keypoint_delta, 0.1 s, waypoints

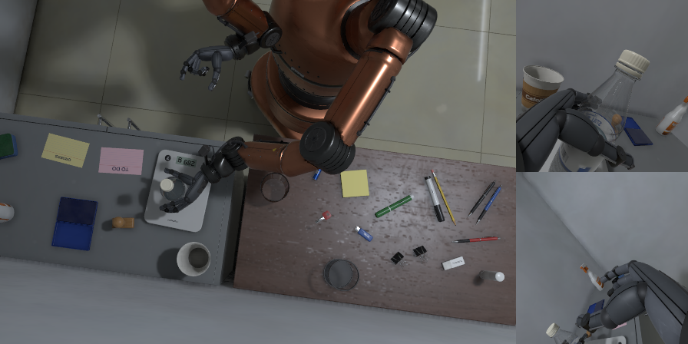R -144 1129 390, -35 -1 -94, -94 -1 35, 41, tips 13 2 105, 13 76 105, 5 36 62, -8 34 55. L -241 1281 142, -97 21 7, 7 2 100, 81, tips 13 11 103, 17 -90 104, 3 -90 105, -11 -90 102. Camera 2216, 0 99 15, 100 0 0

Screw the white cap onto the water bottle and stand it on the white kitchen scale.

R499500500508501499499501500t500500500i500500500m500500500r500500500 L517498498501498501501501501t500501500i500499500m500499500r500499500
